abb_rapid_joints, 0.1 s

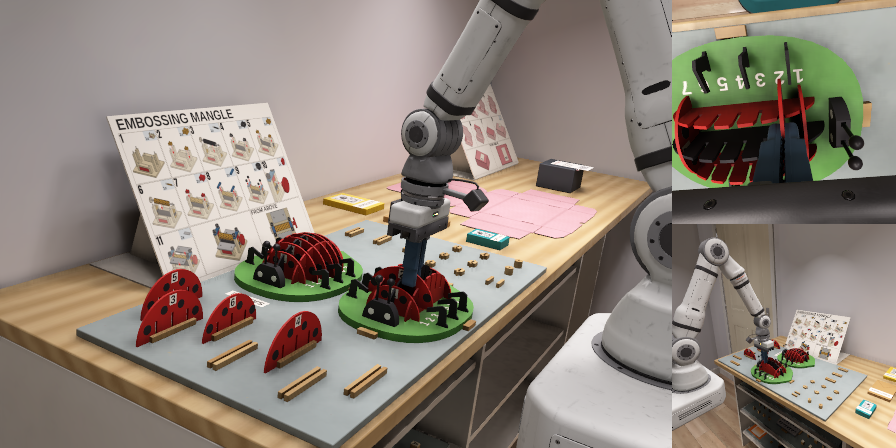R joints 10 21 133 1 26 -10, 430 -61 82, 1 1 -100, 0 100 1, 2. Torso joints 540. Base. Camera -6 884 459, 50 -82 -28, -83 -54 10
MoveAbsJ [9.6,20.7,133.2,1.1,25.8,-10.5], vmax, fine, tool0;
g_MoveTo 1.8;
Set_torso [539.8];
Set_base [0.0,0.0,0.0];

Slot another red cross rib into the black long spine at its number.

MoveAbsJ [9.6,21.6,133.3,1.1,24.8,-10.5], vmax, fine, tool0;
g_MoveTo 0.0;
Set_base [-0.2,0.0,0.0];
